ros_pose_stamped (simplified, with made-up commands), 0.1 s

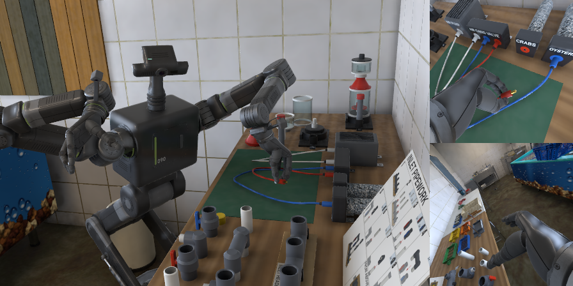R 365 -414 306, 87 -10 -49, -16 -99 -7, 96, tips 15 -12 123, 21 106 124, 4 106 125, -13 107 122, -28 104 102. L 493 134 68, 21 -33 -92, -14 -94 31, 9, tips 15 -33 124, 24 -57 126, 5 -56 126, -10 -43 56, -22 -42 51. Base. Camera 1259 -855 669, -68 64 -35, 70 71 -7
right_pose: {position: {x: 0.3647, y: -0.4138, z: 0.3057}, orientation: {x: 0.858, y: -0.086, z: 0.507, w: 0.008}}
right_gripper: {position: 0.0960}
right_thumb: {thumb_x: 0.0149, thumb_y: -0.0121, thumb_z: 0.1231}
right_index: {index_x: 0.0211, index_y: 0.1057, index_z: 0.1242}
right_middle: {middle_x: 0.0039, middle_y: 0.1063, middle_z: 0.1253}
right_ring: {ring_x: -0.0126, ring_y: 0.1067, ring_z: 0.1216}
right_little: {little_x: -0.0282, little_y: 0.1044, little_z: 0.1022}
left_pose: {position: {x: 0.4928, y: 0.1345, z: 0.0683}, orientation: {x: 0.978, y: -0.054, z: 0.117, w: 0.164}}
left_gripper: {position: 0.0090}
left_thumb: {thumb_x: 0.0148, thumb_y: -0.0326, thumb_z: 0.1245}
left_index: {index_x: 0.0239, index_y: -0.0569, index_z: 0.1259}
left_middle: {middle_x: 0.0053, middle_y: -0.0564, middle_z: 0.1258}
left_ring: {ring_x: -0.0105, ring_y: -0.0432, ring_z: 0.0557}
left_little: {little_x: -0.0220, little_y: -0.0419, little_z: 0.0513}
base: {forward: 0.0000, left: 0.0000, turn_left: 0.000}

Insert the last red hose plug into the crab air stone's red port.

right_pose: {position: {x: 0.3649, y: -0.4137, z: 0.3054}, orientation: {x: 0.858, y: -0.086, z: 0.507, w: 0.009}}
right_thumb: {thumb_x: 0.0149, thumb_y: -0.0120, thumb_z: 0.1231}
left_pose: {position: {x: 0.5095, y: 0.1498, z: 0.0668}, orientation: {x: 0.974, y: 0.030, z: 0.114, w: 0.192}}
left_gripper: {position: 0.0000}
left_thumb: {thumb_x: 0.0173, thumb_y: -0.0529, thumb_z: 0.1174}
left_index: {index_x: 0.0222, index_y: -0.0457, index_z: 0.1218}
left_middle: {middle_x: 0.0051, middle_y: -0.0466, middle_z: 0.1213}
left_ring: {ring_x: -0.0107, ring_y: -0.0435, ring_z: 0.0555}
left_little: {little_x: -0.0216, little_y: -0.0418, little_z: 0.0513}
base: {forward: 0.0000, left: 0.0001, turn_left: 0.000}
